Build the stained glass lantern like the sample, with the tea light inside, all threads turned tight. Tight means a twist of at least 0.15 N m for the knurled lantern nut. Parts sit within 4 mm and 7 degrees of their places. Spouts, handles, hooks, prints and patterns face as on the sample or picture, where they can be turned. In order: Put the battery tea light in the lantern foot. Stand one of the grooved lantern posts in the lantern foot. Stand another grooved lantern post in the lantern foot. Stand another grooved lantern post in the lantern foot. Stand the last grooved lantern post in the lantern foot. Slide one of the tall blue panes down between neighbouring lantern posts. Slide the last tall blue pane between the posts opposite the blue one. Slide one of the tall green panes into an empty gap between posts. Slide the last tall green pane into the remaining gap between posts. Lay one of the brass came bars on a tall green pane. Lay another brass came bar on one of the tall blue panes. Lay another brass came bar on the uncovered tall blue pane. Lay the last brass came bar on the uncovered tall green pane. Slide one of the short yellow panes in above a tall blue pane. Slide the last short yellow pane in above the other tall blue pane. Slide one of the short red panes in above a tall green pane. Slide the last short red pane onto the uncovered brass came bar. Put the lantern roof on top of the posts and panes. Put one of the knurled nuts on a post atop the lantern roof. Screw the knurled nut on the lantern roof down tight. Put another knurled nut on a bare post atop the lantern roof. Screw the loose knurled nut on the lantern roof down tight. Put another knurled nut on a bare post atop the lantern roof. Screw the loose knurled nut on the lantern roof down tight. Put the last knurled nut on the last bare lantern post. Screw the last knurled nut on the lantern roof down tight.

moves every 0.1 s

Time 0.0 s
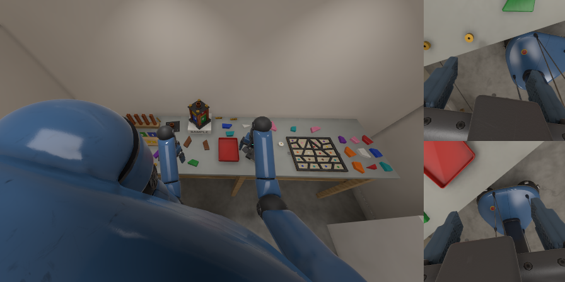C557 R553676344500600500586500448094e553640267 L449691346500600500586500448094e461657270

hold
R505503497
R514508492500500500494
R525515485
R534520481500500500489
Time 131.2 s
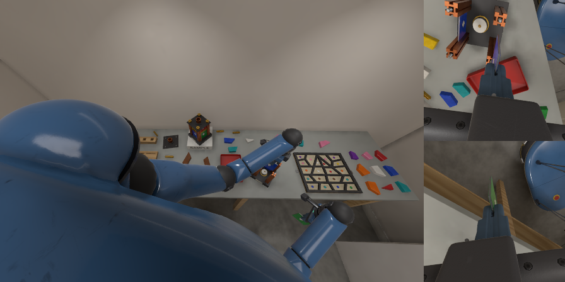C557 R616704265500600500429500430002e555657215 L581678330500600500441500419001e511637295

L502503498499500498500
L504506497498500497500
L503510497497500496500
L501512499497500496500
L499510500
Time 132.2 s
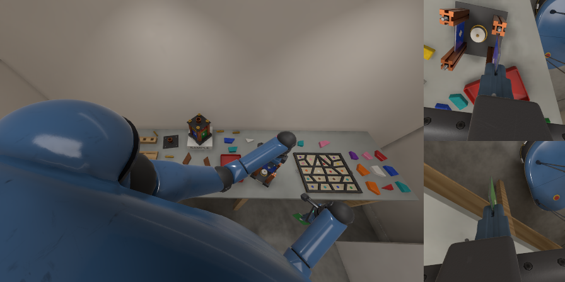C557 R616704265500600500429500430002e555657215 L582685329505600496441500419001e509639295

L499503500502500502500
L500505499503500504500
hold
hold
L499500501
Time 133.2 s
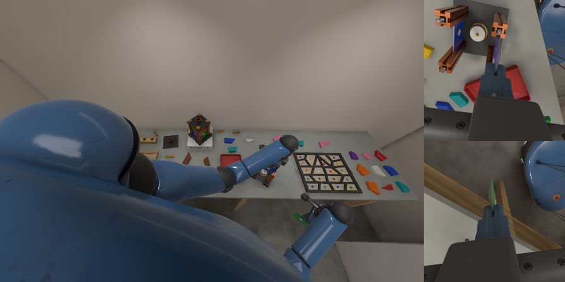C557 R616704265500600500429500430002e555657215 L583689328500600499441500419001e511638294

L499521500501500501500
L499530500
L499537500
L499540500
L499539501
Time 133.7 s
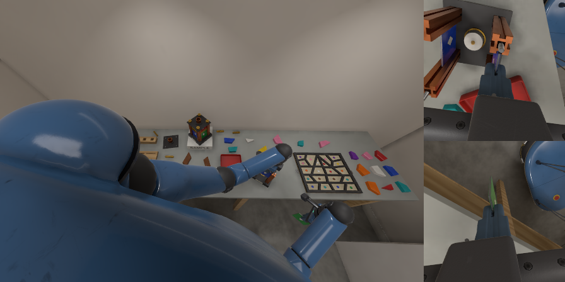C557 R616704265500600500429500430002e555657215 L583706328500600500441500419001e512638294

L499531501
L499521500
L499513500
L499508500
L499504500
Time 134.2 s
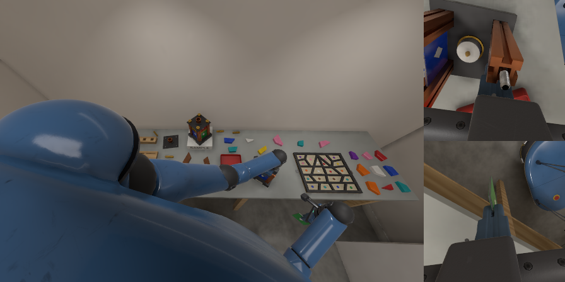C557 R616704265500600500429500430002e555657215 L583718328500600500441500419001e514635295

hold
hold
L499500501500500500512
hold
hold
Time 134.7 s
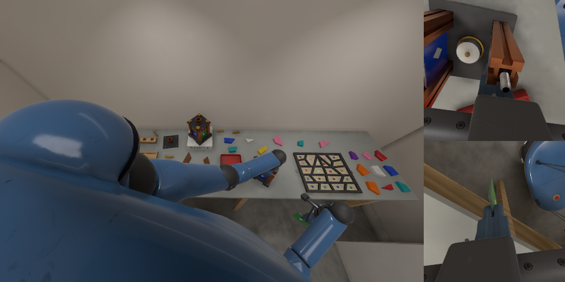C557 R616704265500600500429500430002e555657215 L583718328500600500441500419001e514635295

hold
hold
hold
hold
hold
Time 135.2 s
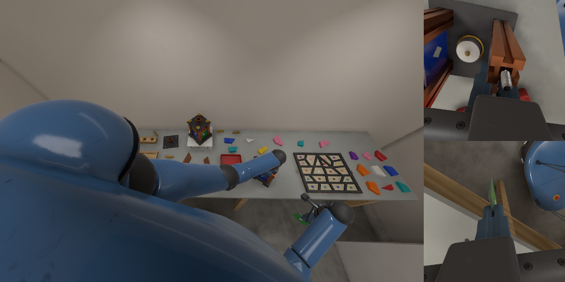C557 R616704265500600500429500430002e555657215 L583718328500600500441500419013e514635295

hold
hold
L502499499
hold
hold
hold
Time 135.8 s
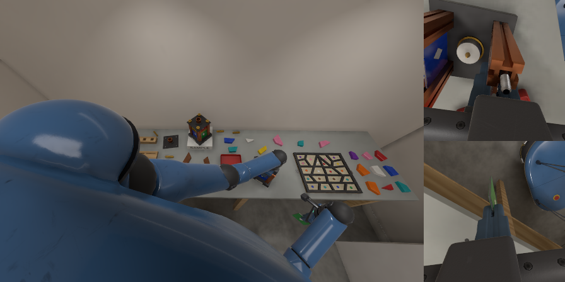C557 R616704265500600500429500430002e555657215 L583718328500600500441500419013e515635295

R500496508500496500500 L500487500
R500493517500491500500 L500473500
R500490526500487500500 L500461500
R500488532500483500500 L499452500
R499487535500481500500 L495449505
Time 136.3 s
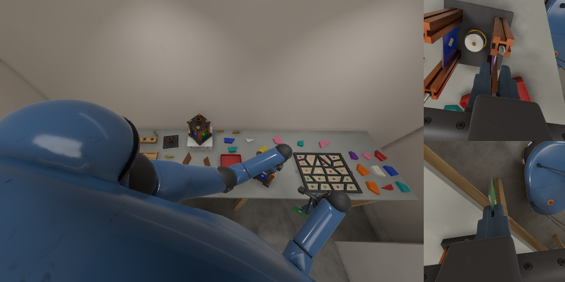C557 R616700276500600500444500417002e560657221 L584701328501600500441501419013e511638294

R499487536501481501500 L488454511500500501504
R499486536501482501500 L476472523
R499485535500482500500 L466490533500500501506
R499485535500481500500 L461500539
R498484535500481500500 L461502539499500500509
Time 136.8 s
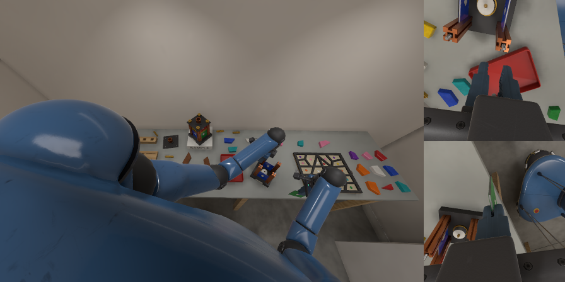C557 R616692296500600500477500403002e569654234 L570689342500600501441500419019e504641298

R497484534501482500500 L461503538
R496483534501482500500 L463503537
R495483533500482500500 L470503530
R494483532500482500500 L478502521
R492483532500482500500 L488501511
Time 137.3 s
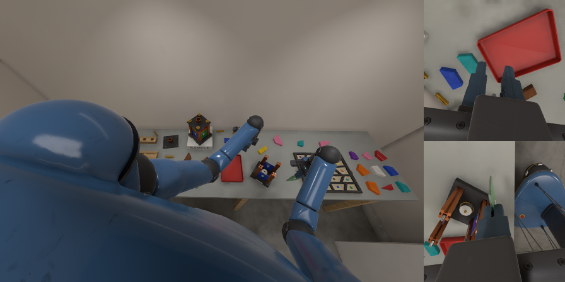C557 R613683314500600500512500401002e574647249 L552690360500600499441500419022e496642304

R490483532501481500500
R487484531501481500500
R483486530500482500500
R477491527500482500500
R472495523500481500500
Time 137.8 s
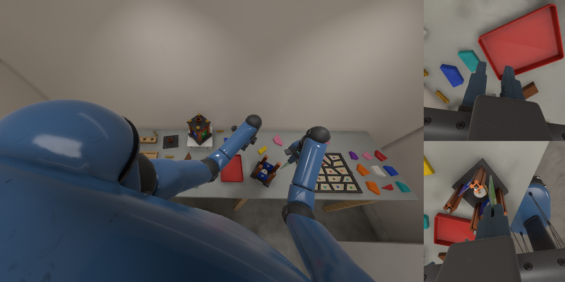C557 R605676332500600500546500411002e574641262 L551690361500600500441500419022e496642305

R468499519500481500500
R466502516501482501500
R465505514501482501500
R466505512500483500500
R472503510500486500500
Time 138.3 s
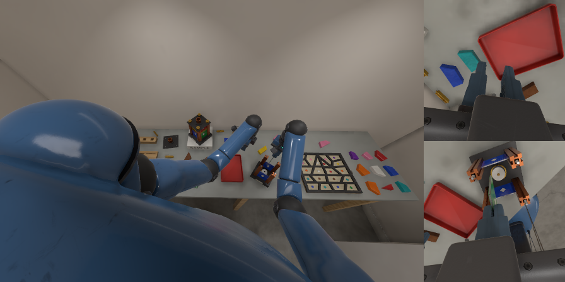C557 R587677341500600500574500433002e567639266 L551690361500600500441500419022e496642305

R480502508500489500500
R490501504500494500500
hold
hold
hold
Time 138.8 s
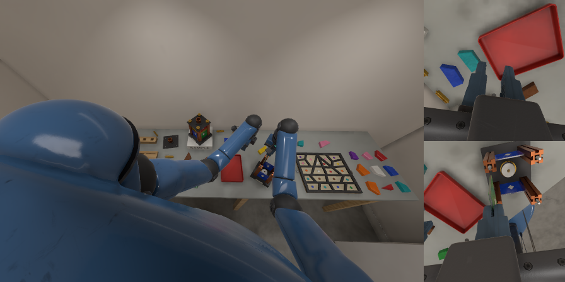C557 R581678343500600500581500441002e565639267 L551690361500600500441500419022e496642305

hold
hold
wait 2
R500503499501500499500
R499508498503500498500
R498510498504500498500
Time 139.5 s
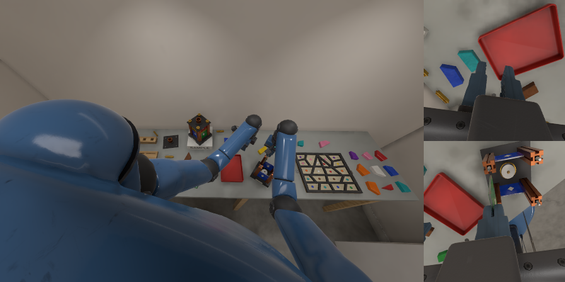C557 R581680343501600502581500441002e564640265 L551690361500600500441500419022e496642304

R499511499503501498500
R500509500502501498500
R500507499
R499505500
R499503500
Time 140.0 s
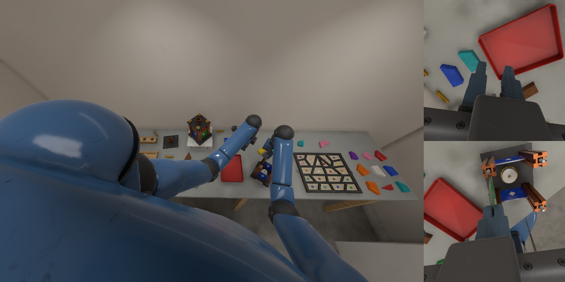C557 R581685342504600505580500440002e563642263 L551690361500600500441500419022e496642305

R499501499
hold
R500503500498499502500
R501505501496500503500
R501503501
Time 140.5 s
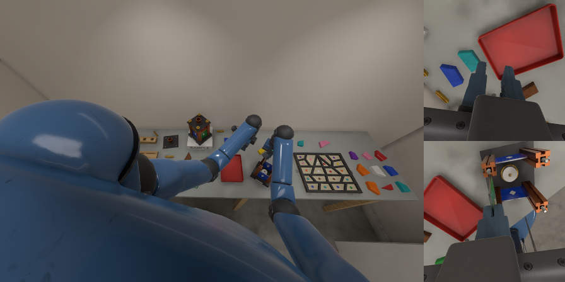C557 R581686343501600502580500440002e564641265 L551690361500600500441500419022e496642305

hold
hold
hold
hold
hold
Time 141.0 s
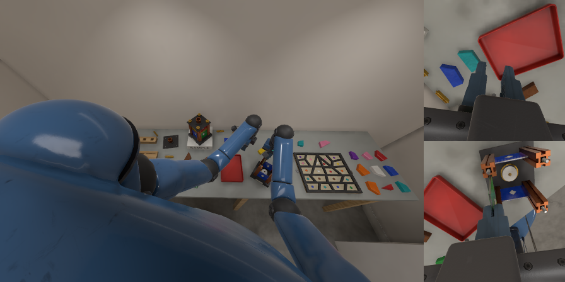C557 R581686343501600501580500440002e564641265 L551690361500600500441500419022e496642305

R501504501499500501500
R502510501498500502500
R501515501
R500521501499500500500
R500530500
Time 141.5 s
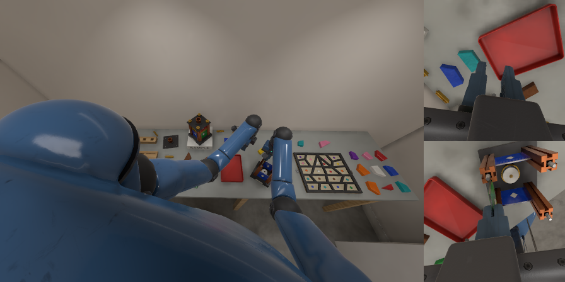C557 R581693343499600499580500440002e564640266 L551690361500600500441500419022e496642304

R500537500
R500540499
R500538499
R500530500
R500520500
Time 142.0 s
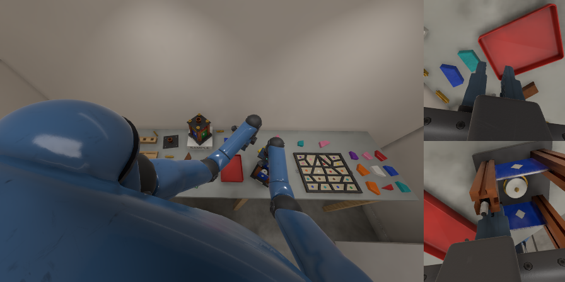C557 R581714343499600499580500440002e565639267 L551690361500600500441500419022e496642304

R500512500
R500507500
R500503499
R500502499
hold
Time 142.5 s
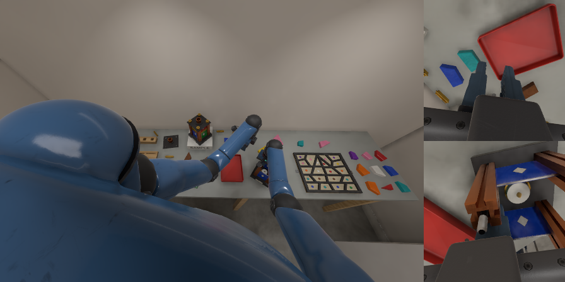C557 R582717343500600500580500440002e565638268 L551690361500600500441500419022e496642305

hold
R500500500500500500500
hold
R500500500
L500499500
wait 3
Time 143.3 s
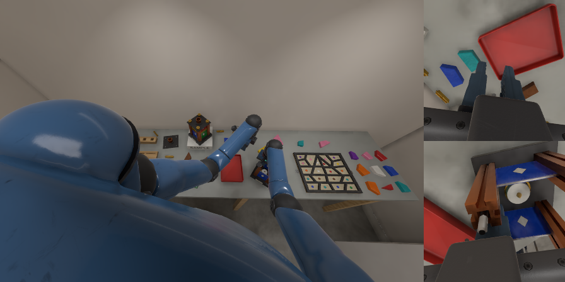C557 R581717343500600500580500440002e565638268 L551690361500600500441500419022e496642305

hold
R500500500500500500512
hold
hold
hold
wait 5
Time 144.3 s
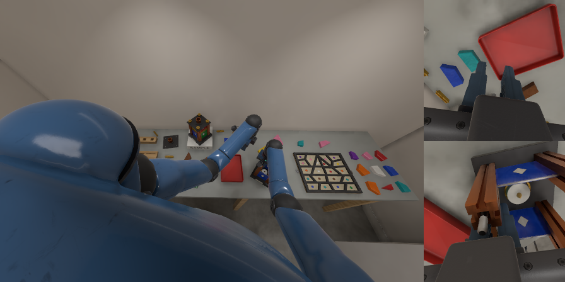C557 R581717343500600500580500440014e565638268 L551690361500600500441500419022e496642305

hold
R499499500
R498500500
R499500500
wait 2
R500498500
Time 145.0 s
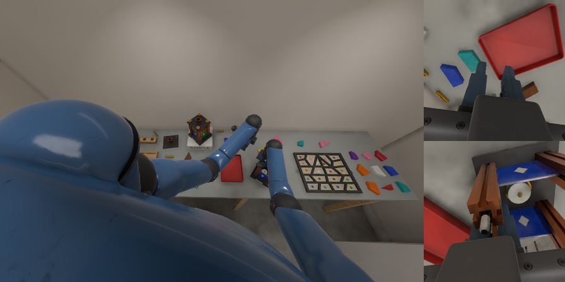C557 R581717343500600500580500440014e565638268 L551690361500600500441500419022e496642305

R500491499
R501481498
R501467499
R500457499
R500453499
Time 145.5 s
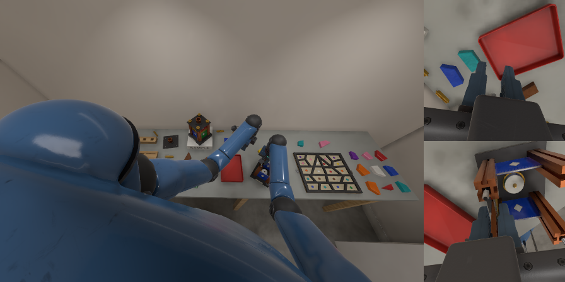C557 R581704343500600500580500440014e564641265 L551690361500600500441500419022e496642305

R502454496499499501504 L501500498501501500500
R512466484500495500500 L507501491501504500500
R521482470502491499508 L514503483500509500500
R526493461502489498500 L522504473500513500500
R528498459502488498504 L528505465500516500500
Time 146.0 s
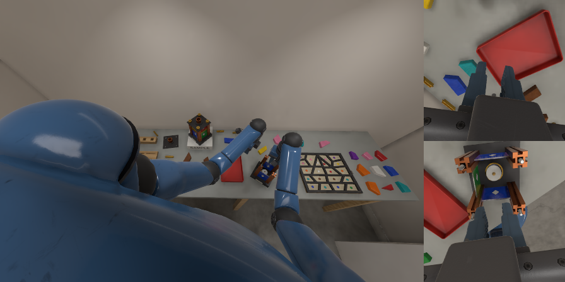C557 R589688331501600502587500450022e566646255 L557692354500600500431500427022e498643301

R528500459502489499500 L529506463500518500500
R526500462502490499500 L528506465500518500500
R521500470502491499500 L523505472500515500500
R515501479501494499500 L516503481500511500500
R507500489500497499500 L507502490
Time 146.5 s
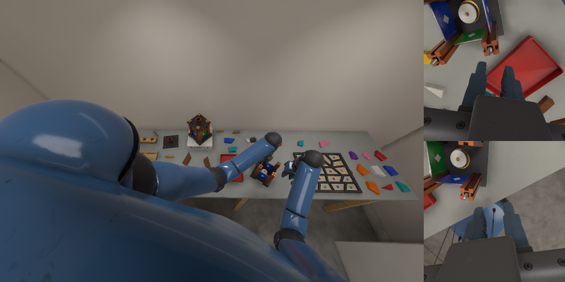C557 R602688314502600507594501466026e566652241 L570695337499600501413500451022e503643295

R501500497499499499503 L502501497499501499500
hold
R500500501500500500500
L500499500500500500500
hold
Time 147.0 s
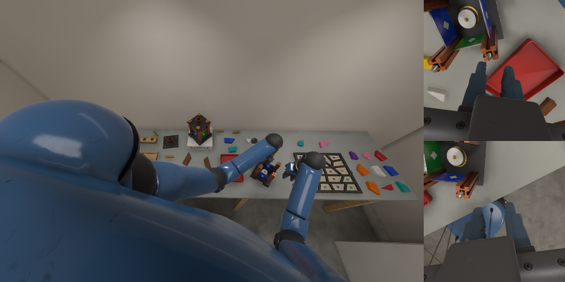C557 R602688313502600507594500467029e567652240 L571695336500600500413500452022e503643295

hold
hold
L499500500
hold
hold
hold
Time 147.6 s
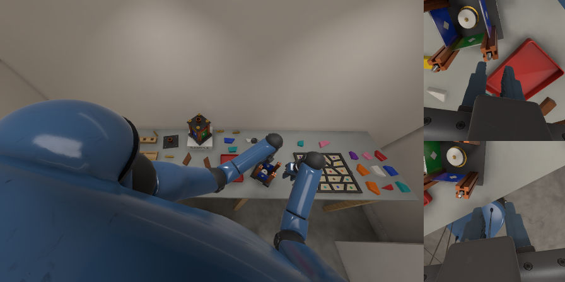C557 R602688313502600507594500467029e567652240 L571695336500600500413500452022e503643295

L499500501
hold
hold
L499500500
hold
hold
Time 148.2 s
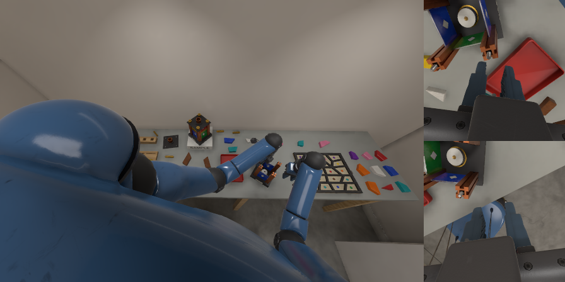C557 R602688313502600507594500467029e566652240 L571695337500600500413500452022e503643295

B499505506
B497513517
B495524531
B493533543
B491541553
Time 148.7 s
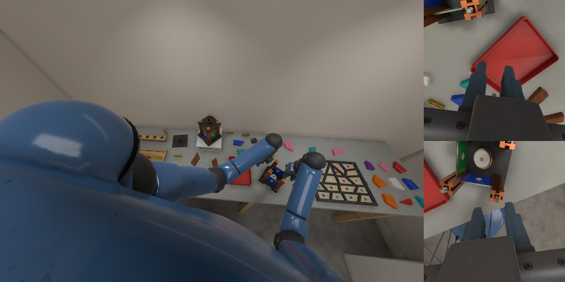C557 R601689313502600507594501467029e564652241 L569695337499600500413500452022e500643296

B490547560
B488551565
B487551567
B487550566
B489548564
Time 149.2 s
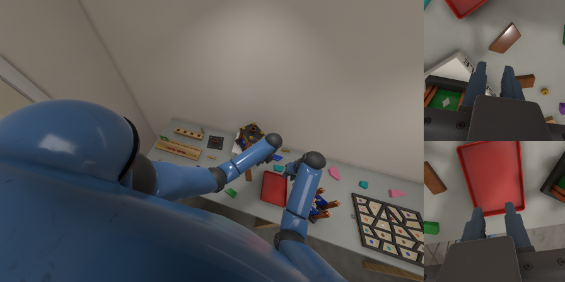C557 R602688312502600506594500467029e567652239 L571695336500600500413500452022e503643294

B490544558
B491537550
B493530540
B496521528
B498511514
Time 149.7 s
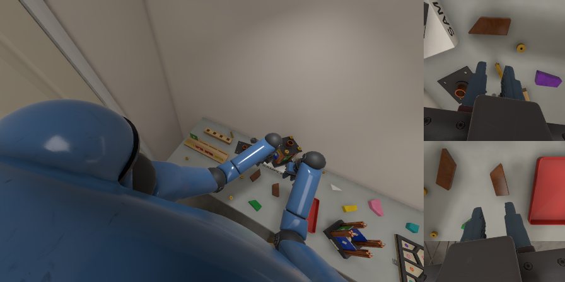C557 R603688312503600506594499467029e568652239 L571695336501600500413500452022e504643294

B501504507
B506508513
B513517527
B518528541
B523537552
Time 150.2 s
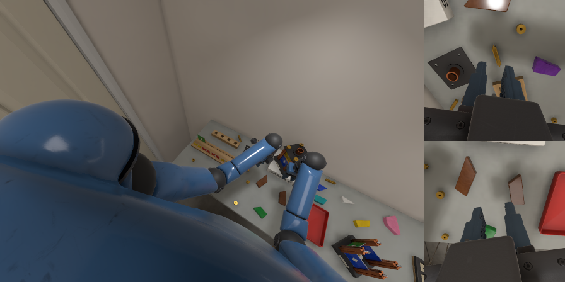C556 R601689314501600508594501467029e563653244 L569695338499600501412500452022e500643298

B526545561
R495499504 B528548567
B528549570
B528548570
B527545567
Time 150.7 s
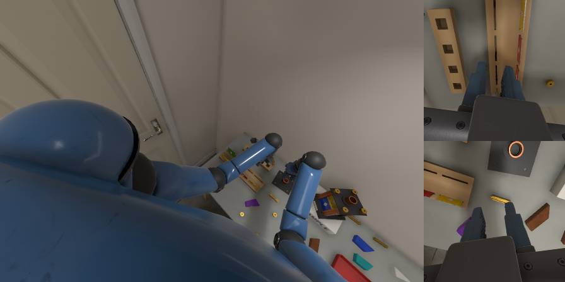C557 R602688312502600506594500467029e566652239 L570695336500600500413500452022e503643294

B524540561
B521535553
B517528542
B513519529
B507509514
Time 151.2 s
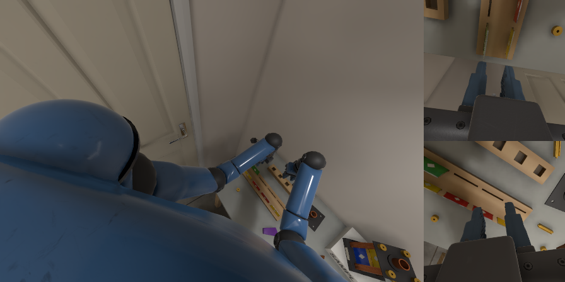C557 R603688312503600506594499467029e568652238 L571695336500600499413500452022e504643293

hold
hold
hold
hold
hold
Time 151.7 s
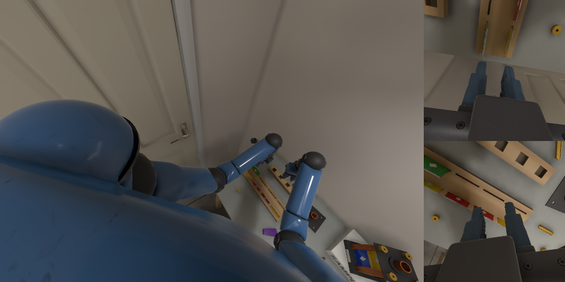C557 R602688313502600507594500467029e565652242 L570695337500600500413500452022e502643296

hold
hold
hold
hold
hold
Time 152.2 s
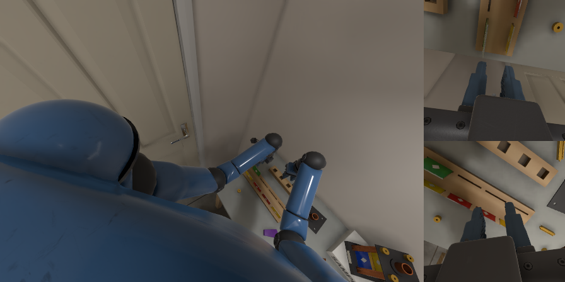C557 R602688313502600507594500467029e566652240 L571695337500600500413500452022e503643295

R500502500 L500502500
R499510501e500509500 L499510501e500509500
R499518501e500518500 L499518501e500518500
R500522500e500522500 L499523500e500522500
R501522500e500521499 L501523500e500521500
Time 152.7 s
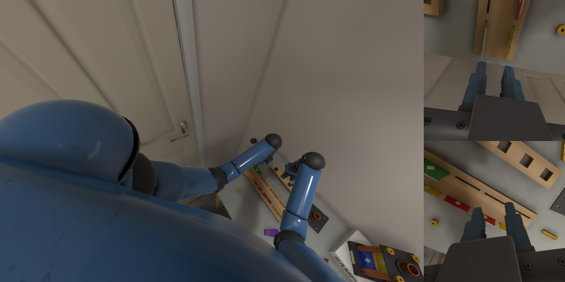C557 R602689313502600506594500467029e567652240 L571696336500600500413500452022e503643295

R500521499e500521500 L501520499e500520500
R500514499e500519501 L500513499e500519500
R500505500e501510501 L499505500e500511500
hold
hold
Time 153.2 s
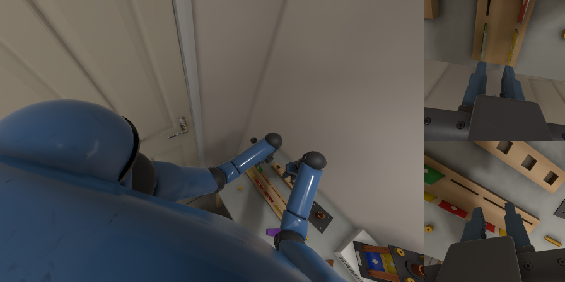C557 R602688313502600507594500467029e566652240 L570695337500600500413500452022e503643295

hold
hold
L506508502
L512516504
L514523505
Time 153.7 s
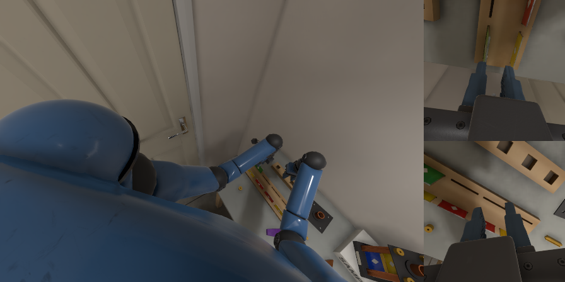C557 R602688313502600507594500467029e567652240 L573698338500600500413500452022e505641296

L512527505
L507523503
L502515501
L500507500
hold
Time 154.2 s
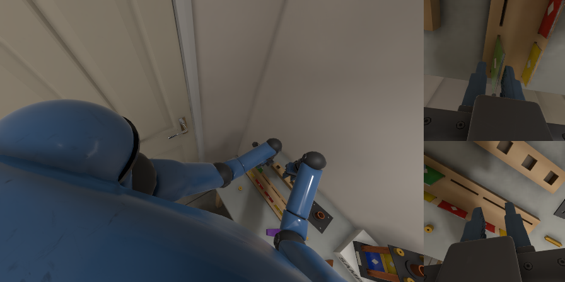C557 R602688313502600507594500467029e566652240 L576709339500600500413500452022e509638298

hold
L500500500500500500477
hold
hold
hold
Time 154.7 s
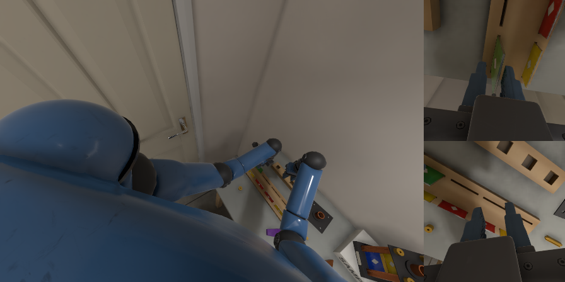C557 R602688313502600507594500467029e566652240 L576709339500600500413500452022e509638298

hold
hold
hold
hold
R510506498 L499492499
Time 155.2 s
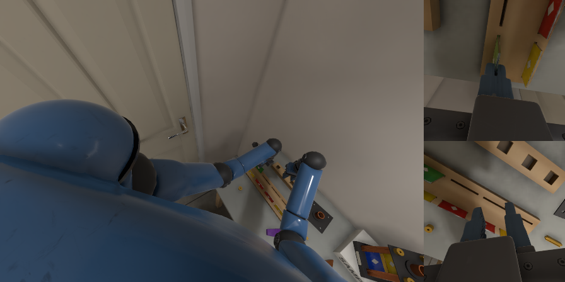C557 R603689313502600507594500467029e567652240 L576709339500600500413500452001e509638298

R522514497501500500500 L499483500
R533522495 L500475500
R542527493502500499500 L501469500
R545529493 L501473499
R546529493502500499500 L500480500
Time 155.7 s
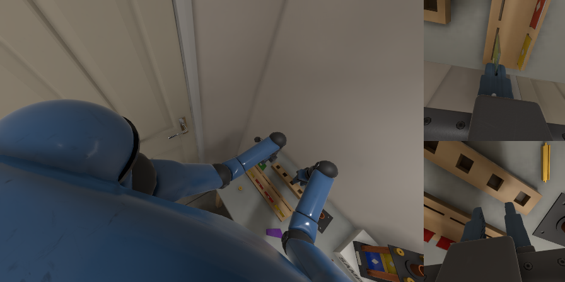C557 R623702310503600509594500467029e573651241 L576695339500600500413500452001e508639298

R546529494 L500489500
R544528494502500499500
R536523495
R526516496
R514508498
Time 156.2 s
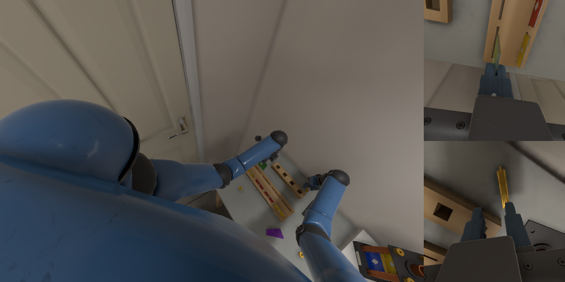C557 R643715307503599511594501467029e584646244 L576693339500600500413500452001e508639298

hold
hold
hold
hold
hold
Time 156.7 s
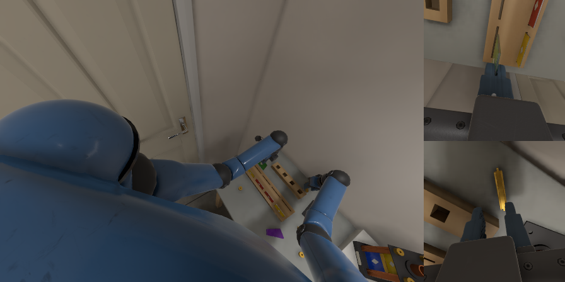C557 R643715307504599511594500467029e585646244 L576693339500600500413500452001e508639298

hold
R500500500
hold
hold
R505505504
R510511507
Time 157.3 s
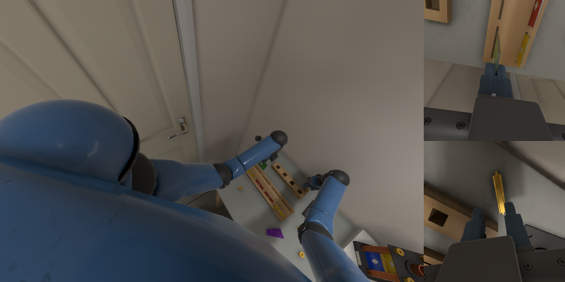C557 R645717308504599511594500467029e586645246 L576693339500600500413500452001e508639298

R510516507 L500500500
R507521506501500499500
R504518504
R501512501500500500500
R499505500
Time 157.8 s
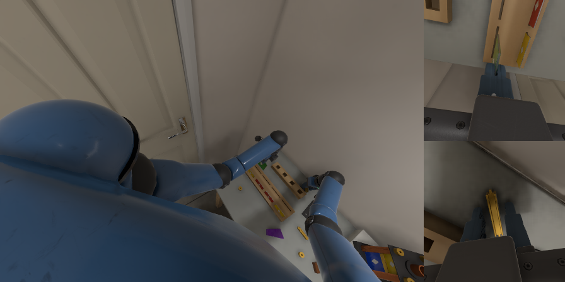C557 R647726310504599511594500467029e591640250 L576693339500600500413500452001e508639298

hold
hold
R500500500
hold
R500499500500500500471
hold
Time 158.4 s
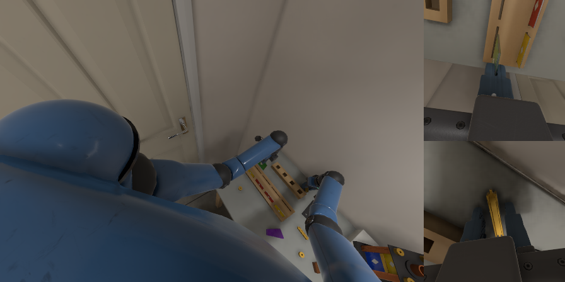C557 R647726310504599511594500467029e591640251 L576693339500600500413500452001e508639298

hold
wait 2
R500500500
hold
hold
R500488500 L501496501500504500500
